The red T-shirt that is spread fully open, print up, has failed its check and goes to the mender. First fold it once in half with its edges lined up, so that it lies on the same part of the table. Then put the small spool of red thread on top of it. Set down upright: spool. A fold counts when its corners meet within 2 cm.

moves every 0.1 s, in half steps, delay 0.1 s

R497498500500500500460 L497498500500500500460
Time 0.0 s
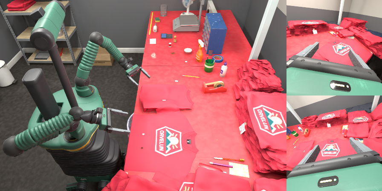C543 R472716430586548516515506401110e344699387 L491750560565528430425510434110e413667578

R500504506505500504460e511500493 L496500499503502500460
R502514513512502510460e527504481 L495506496506504500460
R508530522524504518462e547508469 L492514491510508501465
R513546532533506526500e564506465 L488522487515512504500
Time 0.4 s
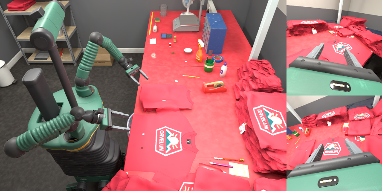C543 R472718432584551518513513402072e346699385 L490752559564530429424512436069e413667578

R516554540539506531500e567496473 L484528484519514505500
R517558545544506535500 L483530483520516504500
R515560547544508537500 L482532485521518502500
R514560548543510536500 L482532487521518502500
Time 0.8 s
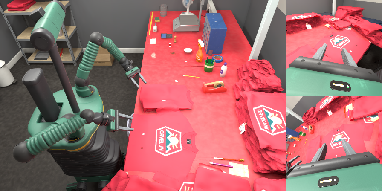C543 R476731441572562532503543410055e359699379 L487758556556541428417517446055e414667576

R509564545540514539500 L484532491521518502500
R505566544538516542500 L483530496523518504500
R501570543534520544500e562468508 L482532500524520502500
R496574541528522544500e564464514 L480532502524520499500
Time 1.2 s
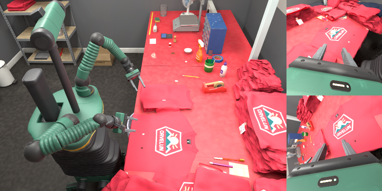C543 R479745450556570545477565427055e373696377 L484765554545554429411523461055e416667574

R495574537524522546500e569472514 L482534503524518499500
R493570536524524546500 L482532503524518499500
R493560530521526546500 L483526504524520499500
R492548525517530545500 L486518504526522501500
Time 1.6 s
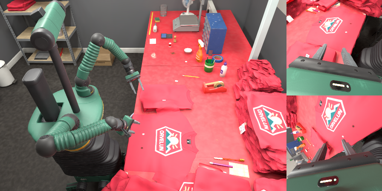C543 R478761458539577550444563446055e388690380 L481773555536565433407529479055e417667572

R492534519512532544500 L489510507527522499500
R493522515509534545500 L491506511525520498500
R494514510505534544500 L491504514525520498500
R494510508502536544500 L491502516525522498500
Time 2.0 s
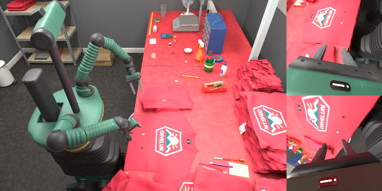C543 R477768462524583550416544468055e399687384 L479775557527577442405532499055e417665568

R493506505501538540500 L495502519525522495500
R493504502499538538500 L495502522525522495500
R496502499496540536500 L496500523525524495500
R500500494493542530500 L499500523525524495500
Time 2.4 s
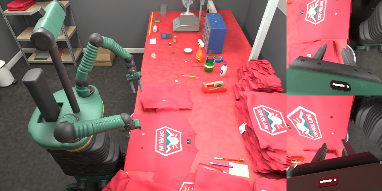C543 R476770463512588546401516494055e407681391 L478776561521586453408534521055e416663565

R503498487491544526500 L503500521526524494500
R508498481489544525500 L505498522525524492500
R512498476488544524500 L509498523525524492500
R518498473488546521500 L513500524525522492500
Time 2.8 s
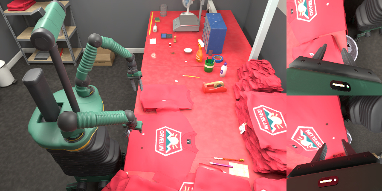C543 R478771460507593537403497526055e411674400 L479777565518592466415532542055e415662562

R523498472487546515500 L515500523525522492500
R526498472488546511500 L516498521523524491500
R530498470488546508500 L519496521523524491500
R536498470488546505500 L522498521523524491500
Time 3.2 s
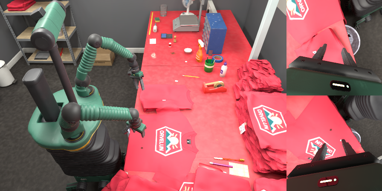C543 R483771454507596526418490557055e414669409 L483777570519596479426528561055e415662559

R540498468489546501500 L523498519523524491500
R541496470488546498500 L524498518521524491500
R546496471490546494500 L526496516522524490500
R549496473492546491500 L528496513522524490500
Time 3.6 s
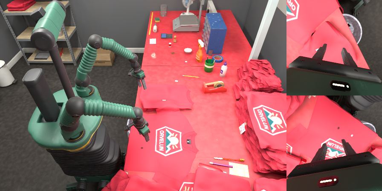C543 R492771447512598515442495582055e417667416 L488777574522597490440521577055e416662558

R552496476495544488500 L531496510522524490500
R552498481497542485500 L533496507522524490500
R555498484497542482500 L533496504520524488500
R554496485500540482500 L533494504519522487500
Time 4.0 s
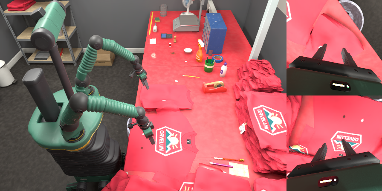C543 R504771443524597506471501596055e420666422 L495777576529596501457512589055e417662556

R552496489503538481500e516502519 L532494506517522489500
R549498489503538481500e517504520 L530494505517520489500
R540498490503532484500 L524494502515516492500
R529496493502522488500 L517496501511512493500
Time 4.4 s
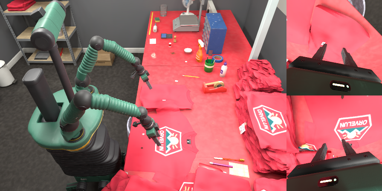C543 R515771440537593499499501600055e423667427 L502777577537593508472503596055e419663555

R515496497501512493500 L509496502507508495500
L502496501
hold
hold
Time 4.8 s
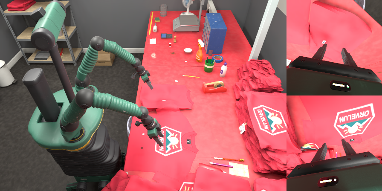C543 R518771439540591497507500600055e425667429 L504776577539591510476500597055e420663554

R498498499
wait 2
R496496499 L496496499
L496494499
hold
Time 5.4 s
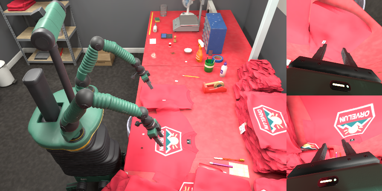C543 R518771439540591497507500600055e425667429 L504776577539591510476500597055e419663554

R497496500
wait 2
B501499498
B508493487
B519482470
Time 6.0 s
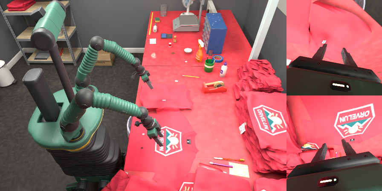C543 R518771439540591497507500600055e425667429 L504776577540591509477500597055e419663554

L504498493 B528472456
B532467448
B531469450
B524476461
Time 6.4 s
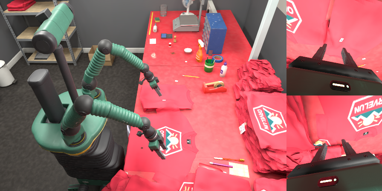C543 R521771411540591491519501598055e427667411 L524777550540591504489500599055e437663536

B513488478
R490484518498500499500
hold
hold
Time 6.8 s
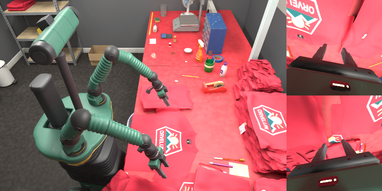C543 R520772390539592490527499596055e427666401 L534775528541591503496499600055e446663524

hold
hold
hold
hold
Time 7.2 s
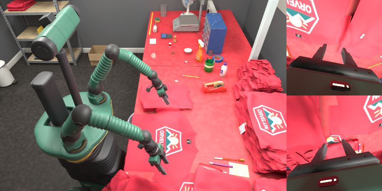C543 R521771393539591489527500596055e427667401 L534776532541591501496500600055e446663525

hold
hold
hold
R503514500
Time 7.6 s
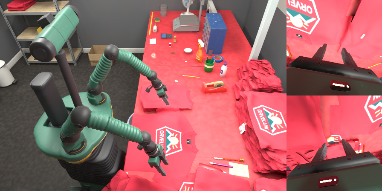C543 R520771393539591489527500596055e427667401 L534776531541591502496500600055e446663525

R507532498
R514554496500502503500
R519572493
R525586492500502503500
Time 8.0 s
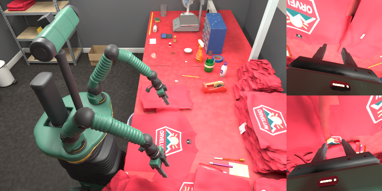C543 R522778392538592489527500596055e432670400 L534776531541591502496500600055e446663525

R525592492
R525594492500502500500
R523590491500502500500
R519578493
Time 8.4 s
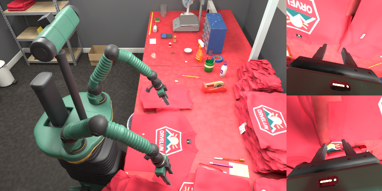C543 R528797391536593489528500596055e444682399 L534776531541591502496500600055e446663525

R515562494
R511544496
R507532498
R506524500
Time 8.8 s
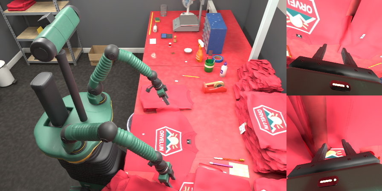C543 R531812389535593489529500596055e452692399 L534776531541591502496500600055e446663525

R504520498
R501512498
hold
hold
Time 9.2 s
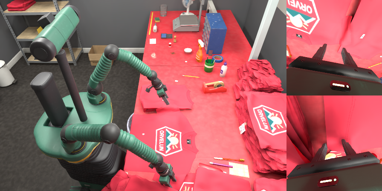C543 R533816389536593489529500596055e454696399 L534776531541591502496500600055e446663525

hold
R498504499499500502460
R498504499499500502460
R498504499499500502460
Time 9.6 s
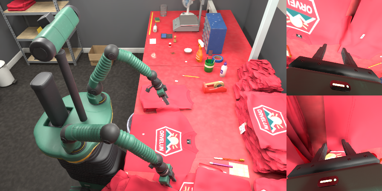C543 R533816390537593490528499596048e454696399 L534776531541591502496500600055e446663525

R500500497499500502490
R498498499499500502490
R496498499500500500492
R497498500500500500490
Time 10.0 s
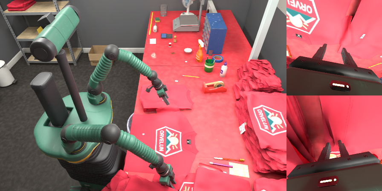C543 R533817389536593489528500596022e454696399 L534776531541591502496500600055e446663525

R498498499500500500493
R500498500500500500492
R499498502498500499491
R497498500498500499495
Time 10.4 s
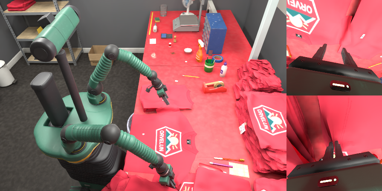C543 R533817389536593490528500596009e454696399 L534776531541591502496500600055e446663525

R499498502500500500500
hold
R498498499
hold
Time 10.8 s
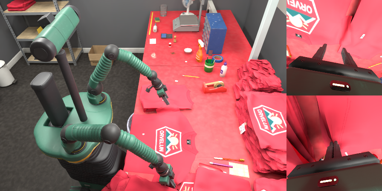C543 R533817389536593489528500596003e454696399 L534776531541591502496500600055e446663525

hold
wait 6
R500482500
R500462500500500497500e487480497
R502438501498500493500e479464498
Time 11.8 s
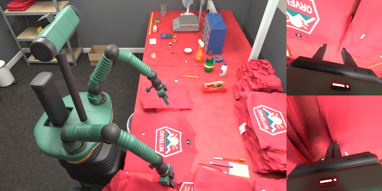C543 R533816389536593489528500596003e454695399 L534776531541591502496500600055e446663525

R503422500498500493500e472456500
R507410498498500493500e469454500
R508406494498500493500e466456497
R513406485498500490500e465462492
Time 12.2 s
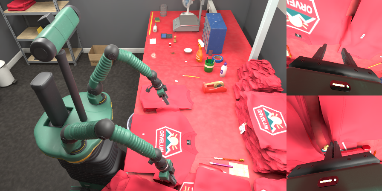C543 R534801389540591488528500596003e448686399 L534776531541591502496500600055e446663525

R518410476496498489500
R521412466496496489500
R522414461496498489500
R522418461499498489500
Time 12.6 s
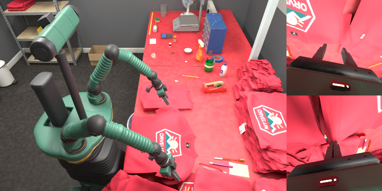C543 R537782384547587486527501596003e440678398 L534776531541591502496500600055e446663525

R520426467498498490500
R516440474498498493500
R510458485498498493500
R504478493
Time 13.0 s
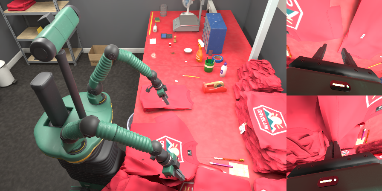C543 R542767378552584486526500597003e436676394 L534776531541591502496500600055e446663525

R500490497
hold
hold
hold
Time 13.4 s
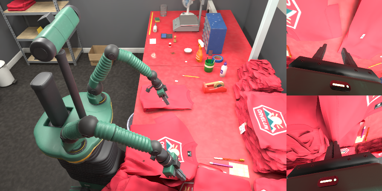C543 R542765376554583486525500597003e434675394 L534776531541591502496500600055e446663525

hold
hold
hold
hold
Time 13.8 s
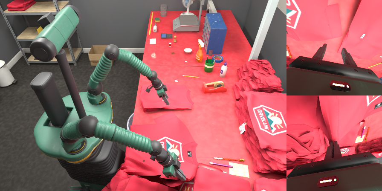C543 R542765376554583486525500597003e434675394 L534776531541591502496500600055e446663525

hold
hold
hold
hold
hold
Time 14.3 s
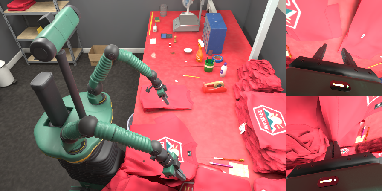C543 R542765376554583486525500597003e435675394 L534776531541591502496500600055e446663525

hold
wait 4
R499496504 L502516501
R499496510 L503538503
R499496517 L508566506500498503500
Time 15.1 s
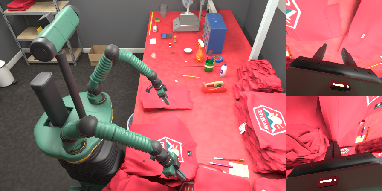C543 R542765377554583486525500597003e435675394 L534777531541591502496500600055e447663525

R498496521 L511586509499498504500
R497496526 L512600508499498504500
R497496529 L513602506
R498496530 L513592506500498500500
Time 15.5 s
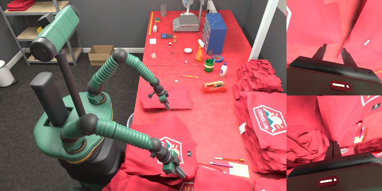C543 R542765381554583486526500597003e435674397 L537794532538593502495500600055e459672526

R497496529 L515576504
R497494526 L512556502
R497494519 L507540501
R498494514 L506528500
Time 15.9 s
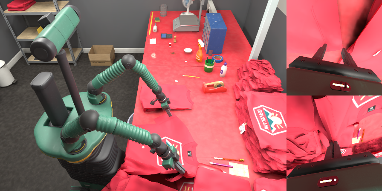C543 R542765386554583485526500597003e435672400 L540812533537593502494500600055e470684528

R498494512 L506522500500500500500
L503512500
R497496503
L497502500
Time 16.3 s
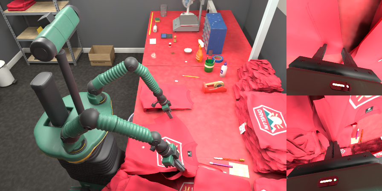C543 R542764389554583485526500597003e435672402 L541817533537593502494500600055e472688528

hold
hold
L497502500500500500490
L497502500500500500490
L498502499499500502490
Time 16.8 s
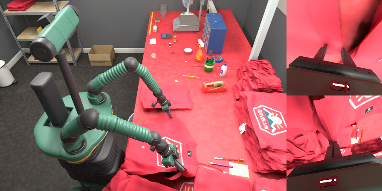C543 R542764389554583486525500597003e435672402 L541817533538593503494499600046e472688528

L498502499499500502490
L497502500500500500490
L497502500500500500490
L497502500499500502490
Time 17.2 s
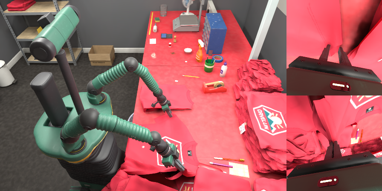C543 R542764389554583486525500597003e435672402 L541817533538593503494499600027e472688528

L498502499497500500490
L498502499498500499490
L497502500500500500491
L497502500500500500494
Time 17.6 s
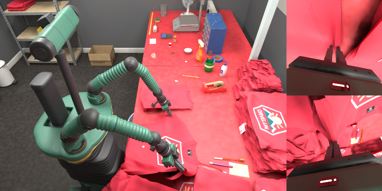C543 R542764389554583486525500597003e435672402 L541817533538592502494500600008e472688529

hold
hold
L497502500499500502495
hold
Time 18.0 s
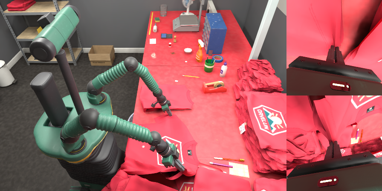C543 R542764389554583486525500597003e435672402 L541817533538592502494500600003e472688529

hold
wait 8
R508484506498498496500 L514488502501500496500
R520470514498496490500 L531476503502500488500
R536454523497494485500 L560470506501500480500
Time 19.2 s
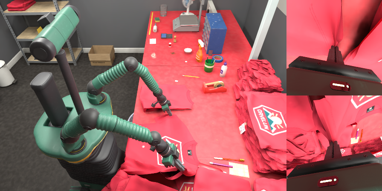C543 R543763389555582486525500597003e435672402 L542816533538592502494500600002e472688529

R551446530497492482500 L580474507501500474500
R562450532496494481500e519512511 L593484511502500473500
R571462531496496481500e530520515 L596492510502500473500
R573470528496496481500e537524521 L597496512502500473500
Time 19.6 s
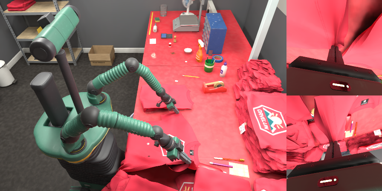C543 R553754395565575486521500598003e437672404 L558812535552585503494500600002e474691530

R572472527496496481500 L596496513502500473500
R566474524497498482500 L595494518501500474500
R563476522497498482500 L595494518501500477500
R561478520497498482500 L594496519501498477500
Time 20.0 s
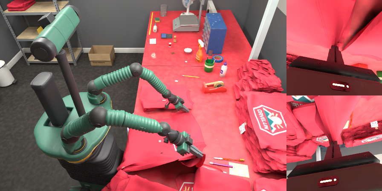C543 R568749400574566486518500598003e444677409 L579812538566575504494500600002e479703532

R559480521496498483500 L590498518502498479500
R550484524497498485500 L578504516501498483500
R541486526499500489500 L561508512502498486500
R526488522499500492500 L539514507501498490500
